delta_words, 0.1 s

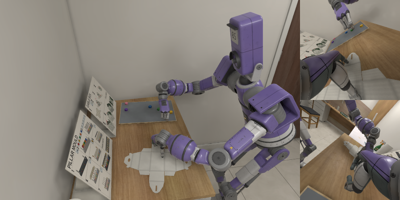R 85 875 1118, 0 100 -9, 6 -9 -99, 10, tips 17 29 107, 17 65 108, 6 44 74, -10 41 66. L 28 933 911, -2 100 5, 31 6 -95, 74, tips 14 14 122, 15 -106 124, 6 -44 74, -10 -40 66. Base. Camera 948, -2 54 84, 100 3 0

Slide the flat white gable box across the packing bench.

R right 0 open 1t500499500i500500500m500500500r500500500 L right 22 down 1 away 31 tipaway 0 close 3t502497501i500500500m500500500r500499500 B500500500
